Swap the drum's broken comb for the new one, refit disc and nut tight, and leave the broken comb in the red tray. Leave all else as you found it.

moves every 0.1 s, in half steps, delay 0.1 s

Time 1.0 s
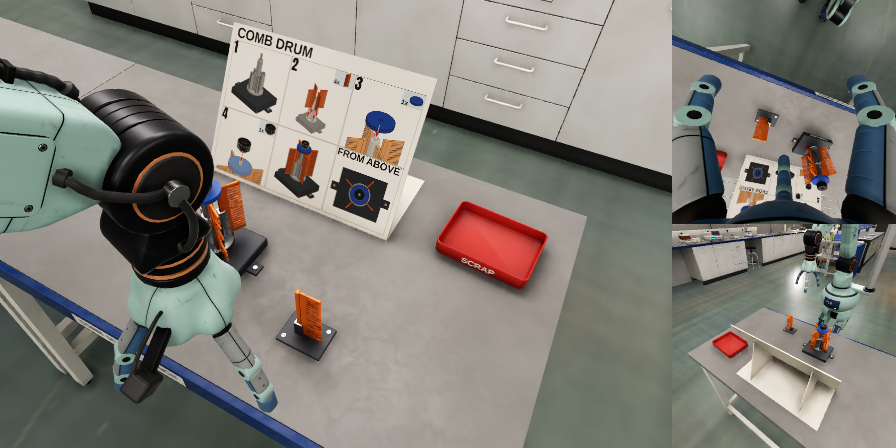C547 R468614314501600501421500561142t500418647i571541647m429541647e415511258

hold
B505502500
B516506500
B531511500
B543515500
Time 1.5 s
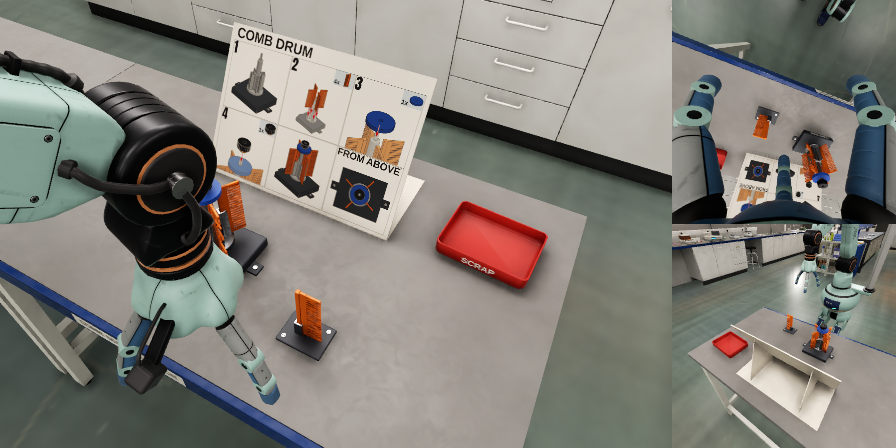C547 R470613319501600501421500561142t500418647i571541647m429541647e417511265

B550518500
B551518500
B546516500
B536513500
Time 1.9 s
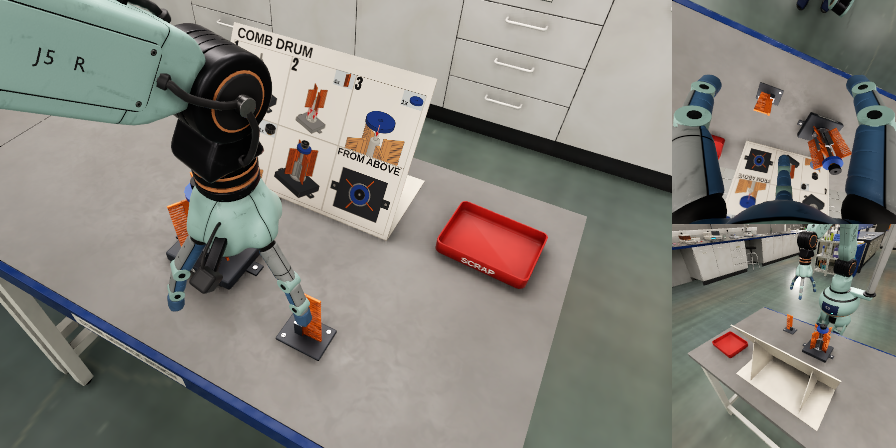C547 R478614342501600500421500561142t500418647i571541647m429541647e424511286

B521508500
hold
hold
hold
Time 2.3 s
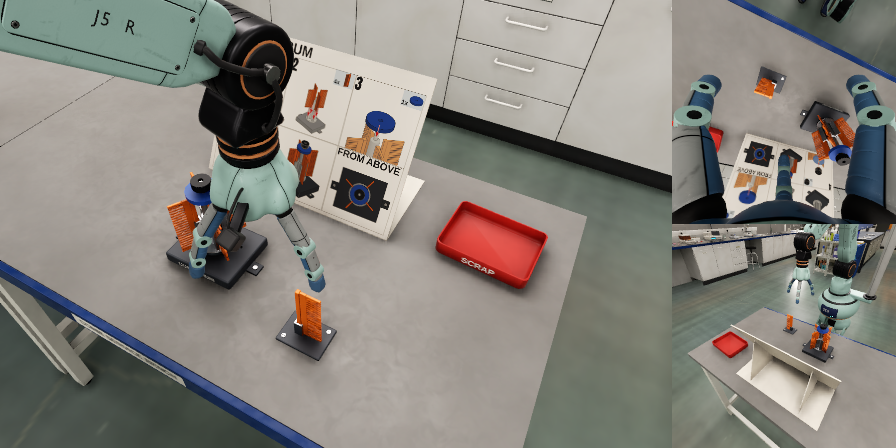C547 R479614347501600500421500561142t500418647i571541647m429541647e426511292

hold
hold
hold
hold
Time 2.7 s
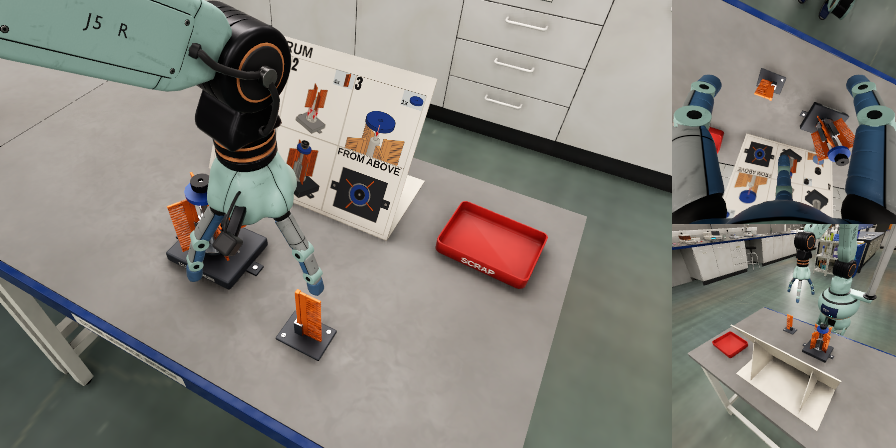C547 R479614347501600500421500561142t500418647i571541647m429541647e426511292

R497500505500514500500t500503500i497498500m503498500
R492500516500534500500t500512500i490494500m510494500
R483500529500564500500i490494500m510494500
R473498540500590500500t500510500i491495500m509495500
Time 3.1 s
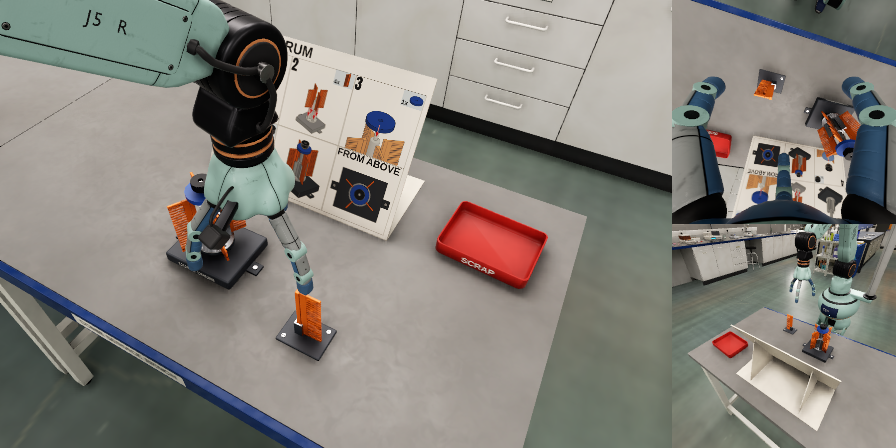C547 R478614350501600501433500574133t500425647i564537647m436537647e426511292

R470498545500604500500t500507499i491495499m509495499
R469498549500612500500t500506500i491495500m509495500
R470500552500616500500t500505500i490495500m510495500
R468500551502616501500t500506500i490494500m510494500
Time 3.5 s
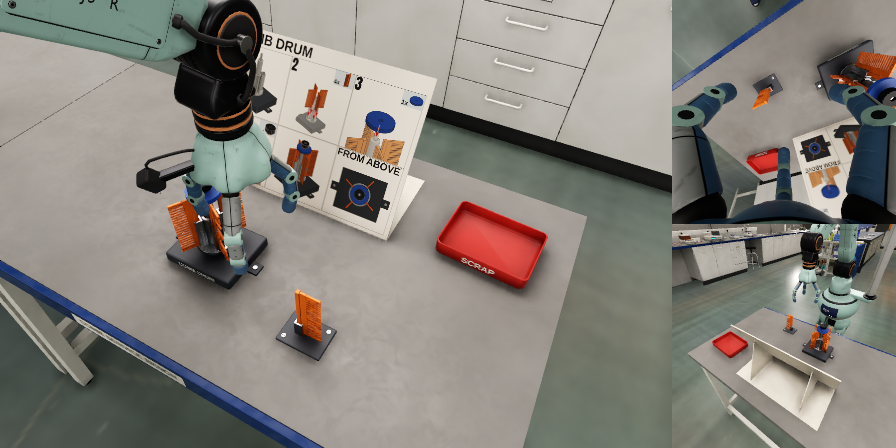C547 R471613361501600500517500599108t500436647i552530647m448530647e426513298

R470500548502612501500t500507500i490494500m510494500
R469498549500616500500t500508500i490494500m510494500
R468498551500616500500t500508500i490494500m510494500
R468500551500616500500t500508500i490494500m510494500
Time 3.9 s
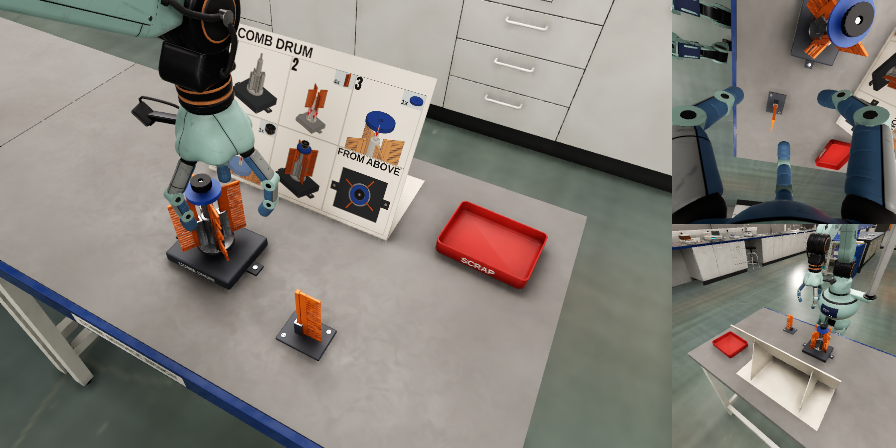C547 R465613371501600500579500561087t500443647i542524647m458524647e426514302

R469500549500616500500t500509500i490494500m510494500
R468498551501616498500t500509500i489494500m511494500
R467498550501616498500t500511500i491495500m509495500
R468500548500616500500t500512500i495497500m505497500
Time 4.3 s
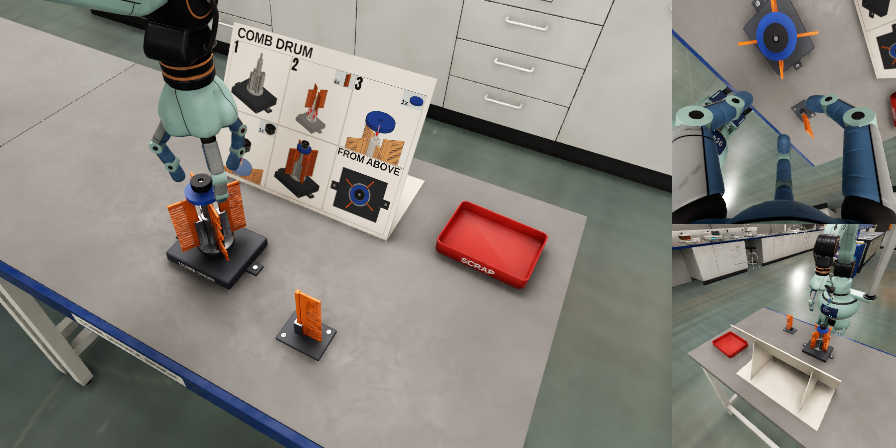C547 R457613383501600499595499468059t500455647i529517647m471517647e425518310

R469502549502614501500t500512500i497498500m503498500
R470504548501614498500t500505500
R474510543501608498500t500509497i486492495m514492495
R478516536500600500500t500505500i499500500m501500500
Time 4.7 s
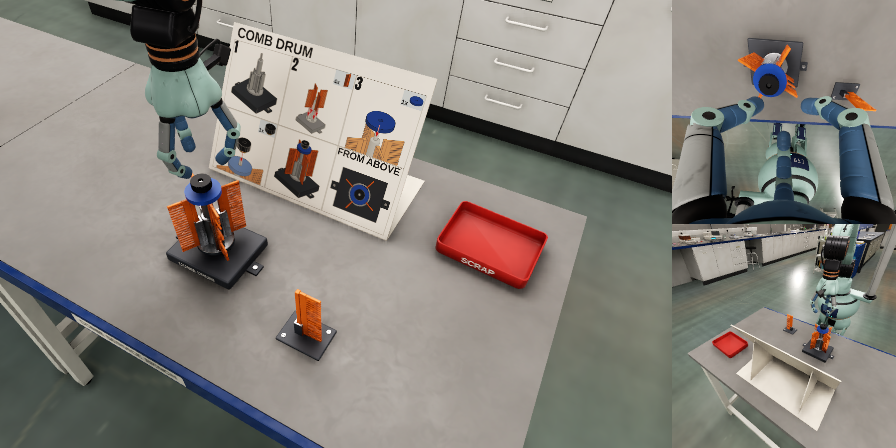C547 R451614393500600500539500408045t500466646i525514646m475514646e424522316

R486520524500574500500t500509498i490494496m510494496
R493520510500546500500t500501501i506504502m494504502
R499512502501522498500t500499501
R500504500
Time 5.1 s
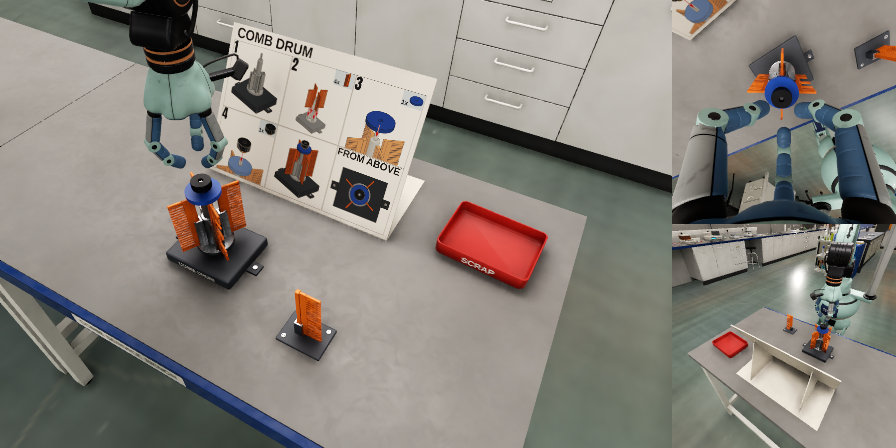C547 R449617397500600500502500400034t500472646i521512645m479512645e424524320

hold
hold
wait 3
R500508500500504500500
R499518502500508500500
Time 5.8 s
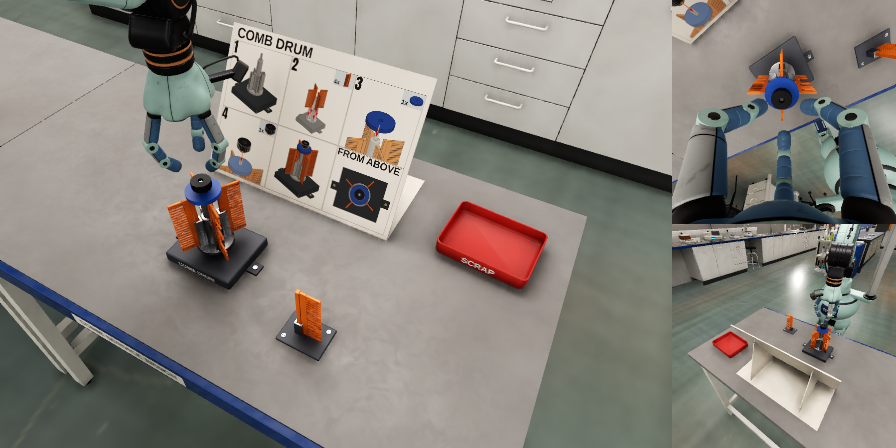C547 R449618397500600500501500400043t500470647i526515647m474515647e424524319

R499532502500510500500
R498540503503512499500
R499540502503510499500
R499534502500506500500
